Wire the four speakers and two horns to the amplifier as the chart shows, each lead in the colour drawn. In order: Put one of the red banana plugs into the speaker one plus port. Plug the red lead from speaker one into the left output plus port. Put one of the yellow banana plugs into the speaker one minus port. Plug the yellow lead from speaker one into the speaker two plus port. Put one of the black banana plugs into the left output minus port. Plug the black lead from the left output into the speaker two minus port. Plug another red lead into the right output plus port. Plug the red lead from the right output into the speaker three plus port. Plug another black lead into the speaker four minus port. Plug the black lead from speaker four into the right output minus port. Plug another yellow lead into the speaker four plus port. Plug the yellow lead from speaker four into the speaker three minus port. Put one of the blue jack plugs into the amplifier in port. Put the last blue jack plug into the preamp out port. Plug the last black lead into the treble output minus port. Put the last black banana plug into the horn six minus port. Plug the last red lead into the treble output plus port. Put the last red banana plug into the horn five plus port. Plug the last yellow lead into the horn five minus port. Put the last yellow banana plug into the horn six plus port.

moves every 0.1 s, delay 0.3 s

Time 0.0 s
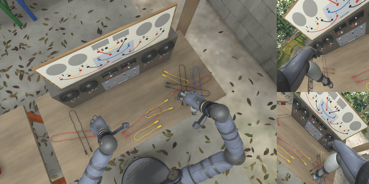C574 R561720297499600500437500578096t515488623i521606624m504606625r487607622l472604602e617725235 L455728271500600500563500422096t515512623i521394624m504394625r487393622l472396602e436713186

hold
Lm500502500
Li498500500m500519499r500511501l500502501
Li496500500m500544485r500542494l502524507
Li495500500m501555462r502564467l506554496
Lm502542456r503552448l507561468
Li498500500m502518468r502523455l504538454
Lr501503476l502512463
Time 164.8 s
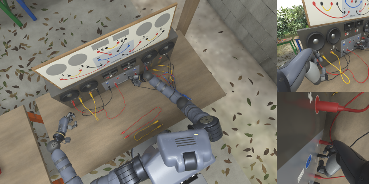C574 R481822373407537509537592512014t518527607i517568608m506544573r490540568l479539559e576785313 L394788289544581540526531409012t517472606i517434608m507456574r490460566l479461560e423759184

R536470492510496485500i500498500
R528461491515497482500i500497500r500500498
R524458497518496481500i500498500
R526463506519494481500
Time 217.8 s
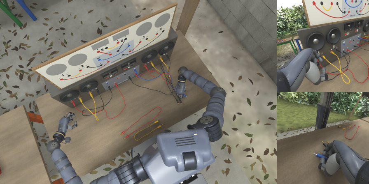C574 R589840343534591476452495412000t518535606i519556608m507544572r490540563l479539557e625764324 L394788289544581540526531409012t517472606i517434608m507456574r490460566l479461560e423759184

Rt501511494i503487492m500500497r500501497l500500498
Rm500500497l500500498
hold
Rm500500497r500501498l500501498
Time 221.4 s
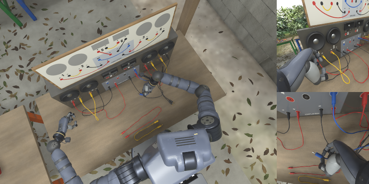C574 R500808333457552426497581559000t518535606i520556608m507546562r490543556l478542551e601770330 L394788289544581540526531409012t517472606i517434608m507456574r490460566l479461560e423759184

R463496492496525499500t502518489i504482488
R467496493496522500500t503520487i505480486
R472497495496519500500t503523485i505478483e478505495
R478498497497516500500t503519488i505481487
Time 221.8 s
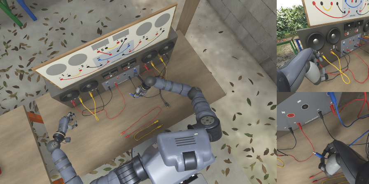C574 R483805331433549444519584550000t517535606i519555608m507546562r490543556l478542551e589775327 L394788289543581540526531409012t517472606i517434608m507456574r490460566l479461560e423759184

R483499498498513500500t502515491i503485490m500500499r500501499l500501499
R488499498498509500500t502514492i503486491
R493499499499505500500t503517490i504483489m500499500
Rt503519489i504481487l501500501
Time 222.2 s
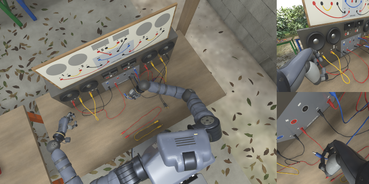C574 R474805330423547457529586541000t517535606i519555608m507546562r490544555l478542550e581777325 L394788289543581540526531409012t517472606i517434608m507456574r490460566l479461560e423759184

R499500500500501500500t502517490i503483489m500500501
Rt503519488i504481487
Rt503522486i505479484r500499500
Rt504524484i505477482
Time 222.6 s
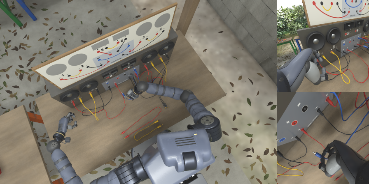C574 R472804330421547459530586540000t517535606i519555609m507545562r490544555l478542550e580777324 L394788289544581540526531409012t517472606i517434608m507456574r490460566l479461560e423759184

Rt504525483i505476481
Rt504526482i506475480
hold
hold
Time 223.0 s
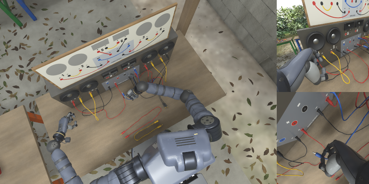C574 R472804330421547459530586540000t517535606i519555609m507545562r490543556l478542551e579777324 L394788289544581540526531409012t517472606i517434608m507456574r490460566l479461560e423759184

hold
hold
hold
hold
